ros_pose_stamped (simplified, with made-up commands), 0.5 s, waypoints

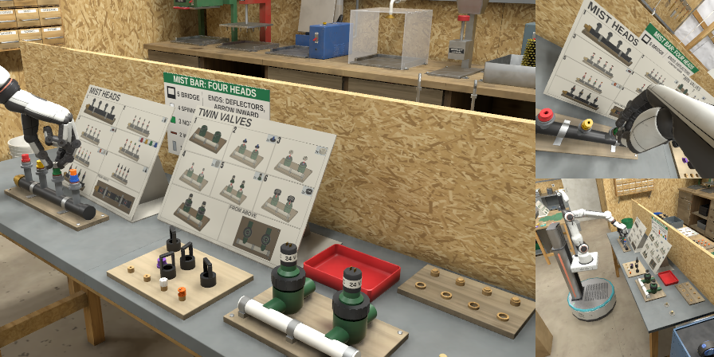R 522 144 135, 1 -3 -100, 99 -16 1, 6, tips 21 53 176, 34 79 178, 9 81 178, -14 59 84, -31 57 76. Base. Camera 95 -1225 581, 59 73 -35, 77 -63 0
pose: {position: {x: 0.5224, y: 0.1440, z: 0.1354}, orientation: {x: 0.760, y: 0.650, z: -0.008, w: 0.014}}
gripper: {position: 0.0056}
thumb: {thumb_x: 0.0214, thumb_y: 0.0532, thumb_z: 0.1765}
index: {index_x: 0.0341, index_y: 0.0794, index_z: 0.1780}
middle: {middle_x: 0.0087, middle_y: 0.0808, middle_z: 0.1777}
ring: {ring_x: -0.0138, ring_y: 0.0591, ring_z: 0.0838}
little: {little_x: -0.0308, little_y: 0.0574, little_z: 0.0760}
base: {forward: 0.0000, left: 0.0000, turn_left: 0.000}

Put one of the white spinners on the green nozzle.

pose: {position: {x: 0.5226, y: 0.1441, z: 0.1360}, orientation: {x: 0.760, y: 0.650, z: -0.008, w: 0.014}}
gripper: {position: 0.0141}
thumb: {thumb_x: 0.0213, thumb_y: 0.0493, thumb_z: 0.1766}
index: {index_x: 0.0340, index_y: 0.0835, index_z: 0.1782}
middle: {middle_x: 0.0087, middle_y: 0.0849, middle_z: 0.1778}
ring: {ring_x: -0.0139, ring_y: 0.0593, ring_z: 0.0836}
little: {little_x: -0.0299, little_y: 0.0574, little_z: 0.0767}
base: {forward: 0.0000, left: 0.0002, turn_left: 0.000}
